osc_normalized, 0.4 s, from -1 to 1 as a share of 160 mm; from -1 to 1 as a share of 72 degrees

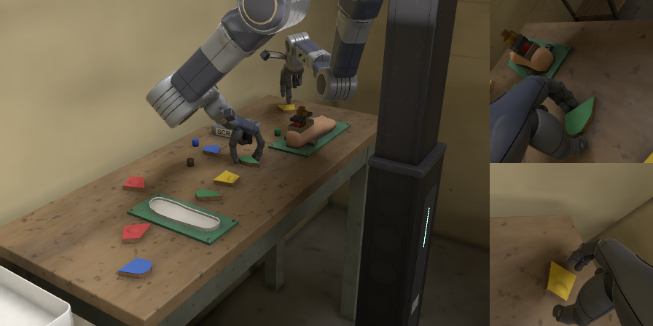R 481 -529 60, 0 0 -100, 62 -78 0, 62, tips 15 8 124, 24 85 125, 6 86 125, -10 40 66, -22 39 60. L 365 -105 18, 0 0 -100, 49 87 0, 46, tips 15 -16 124, 24 -77 125, 6 -77 125, -10 -40 66, -21 -39 60. Base. Camera -420 1028 645, 52 -74 -42, -82 -57 -2

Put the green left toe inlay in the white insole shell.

[0.037, -0.078, -0.115, 0.002, 0.001, 0.008, -0.30, 0.000, 0.000, 0.000, 0.000, 0.000, 0.000, 0.000, 0.000, 0.000, 0.000, 0.000, 0.000, 0.000, 0.000, 0.000, -0.002, -0.003, -0.016, 0.000, 0.000, 0.000, 0.36, 0.001, -0.026, 0.000, 0.000, 0.035, 0.000, -0.001, 0.035, 0.000, 0.000, 0.000, 0.000, 0.000, 0.000, 0.000, 0.000, 0.000, 0.000]
